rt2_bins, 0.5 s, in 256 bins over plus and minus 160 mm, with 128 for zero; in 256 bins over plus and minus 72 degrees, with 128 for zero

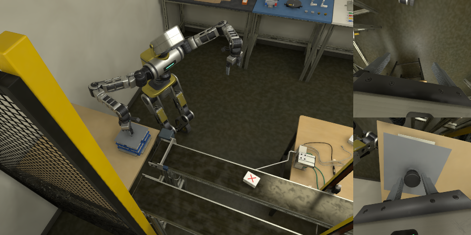R 221 -495 113, 0 0 -100, 73 -69 0, 48. L 450 279 257, 0 0 -100, 0 100 0, 110. Base. Camera 1164 -839 1456, -47 37 -80, 70 71 -8

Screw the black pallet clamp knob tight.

0 128 128 128 128 128 230 144 128 128 128 128 128 128 0 128 128 128
